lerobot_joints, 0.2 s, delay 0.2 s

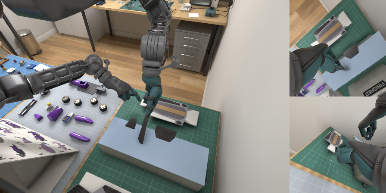R joints -26 26 -62 114 -60 -69 83, 188 -40 905, 19 -1 -98, 98 -5 19, 0, tips 33 78 95, 29 110 121, 6 40 64, -10 38 58. L joints 34 13 -74 103 38 -81 164, 344 -148 1016, -1 -82 -57, -9 -57 82, 0, tips 15 -39 124, 17 -50 125, 6 -44 63, -10 -42 56. Torso joints 730. Base. Camera 468 -461 1470, -27 62 -74, 92 38 -2
{"right_j1.pos": -26.0, "right_j2.pos": 25.6, "right_j3.pos": -62.3, "right_j4.pos": 114.4, "right_j5.pos": -60.3, "right_j6.pos": -68.9, "right_j7.pos": 83.2, "right_grip.pos": 0, "right_thumb_x.pos": 33.0, "right_thumb_y.pos": 78.4, "right_thumb_z.pos": 94.7, "right_index_x.pos": 28.6, "right_index_y.pos": 110.2, "right_index_z.pos": 121.4, "right_middle_x.pos": 5.6, "right_middle_y.pos": 40.1, "right_middle_z.pos": 64.0, "right_ring_x.pos": -10.0, "right_ring_y.pos": 37.6, "right_ring_z.pos": 58.4, "left_j1.pos": 33.9, "left_j2.pos": 13.0, "left_j3.pos": -74.2, "left_j4.pos": 103.3, "left_j5.pos": 37.6, "left_j6.pos": -80.7, "left_j7.pos": 163.7, "left_grip.pos": 0, "left_thumb_x.pos": 15.1, "left_thumb_y.pos": -39.2, "left_thumb_z.pos": 124.2, "left_index_x.pos": 17.0, "left_index_y.pos": -49.9, "left_index_z.pos": 124.9, "left_middle_x.pos": 6.4, "left_middle_y.pos": -44.0, "left_middle_z.pos": 63.2, "left_ring_x.pos": -10.1, "left_ring_y.pos": -42.3, "left_ring_z.pos": 56.2, "t1.pos": 730.5, "forward.pos": 0.0, "left.pos": 0.0, "turn_left.pos": 0.0}

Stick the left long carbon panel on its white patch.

{"right_j1.pos": -26.0, "right_j2.pos": 25.6, "right_j3.pos": -62.3, "right_j4.pos": 114.4, "right_j5.pos": -60.3, "right_j6.pos": -68.8, "right_j7.pos": 83.3, "right_grip.pos": 0, "right_thumb_x.pos": 32.7, "right_thumb_y.pos": 77.9, "right_thumb_z.pos": 94.4, "right_index_x.pos": 28.6, "right_index_y.pos": 110.1, "right_index_z.pos": 121.5, "right_middle_x.pos": 5.6, "right_middle_y.pos": 40.1, "right_middle_z.pos": 63.9, "right_ring_x.pos": -10.0, "right_ring_y.pos": 37.7, "right_ring_z.pos": 58.3, "left_j1.pos": 36.6, "left_j2.pos": 15.7, "left_j3.pos": -68.5, "left_j4.pos": 103.1, "left_j5.pos": 48.8, "left_j6.pos": -85.4, "left_j7.pos": 141.1, "left_grip.pos": 0, "left_thumb_x.pos": 16.2, "left_thumb_y.pos": -49.9, "left_thumb_z.pos": 120.2, "left_index_x.pos": 18.9, "left_index_y.pos": -40.5, "left_index_z.pos": 121.0, "left_middle_x.pos": 6.3, "left_middle_y.pos": -44.0, "left_middle_z.pos": 63.8, "left_ring_x.pos": -10.1, "left_ring_y.pos": -41.9, "left_ring_z.pos": 56.4, "t1.pos": 731.0, "forward.pos": -0.1, "left.pos": 0.0, "turn_left.pos": 0.0}
